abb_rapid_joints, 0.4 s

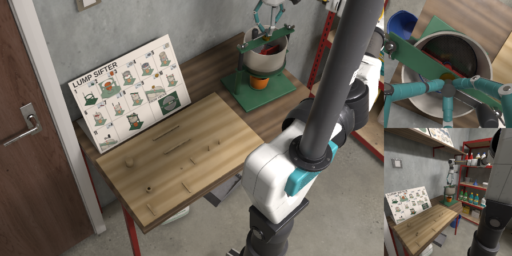R joints 70 71 -71 89 84 -90 -66, 538 -558 305, 0 1 -100, 14 99 1, 11, tips 0 -12 198, 11 6 198, -10 6 198. Torso joints 517. Base. Camera -273 545 1543, 44 -40 -81, -67 -74 0
MoveAbsJ [70.4,71.4,-71.3,88.7,83.8,-89.7,-65.9], vmax, fine, tool0;
g_MoveTo 11.2;
Set_thumb [0.0,-11.9,198.1];
Set_index [10.7,6.3,198.2];
Set_middle [-10.3,5.6,198.3];
Set_torso [517.3];
Set_base [0.0,0.0,0.0];

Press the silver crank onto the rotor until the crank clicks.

MoveAbsJ [70.5,71.4,-71.2,88.8,83.7,-90.1,-65.7], vmax, fine, tool0;
g_MoveTo 42.0;
Set_thumb [0.0,19.9,184.5];
Set_index [-28.0,-15.5,177.2];
Set_middle [27.0,-15.8,177.4];
Set_base [-0.1,0.2,0.0];
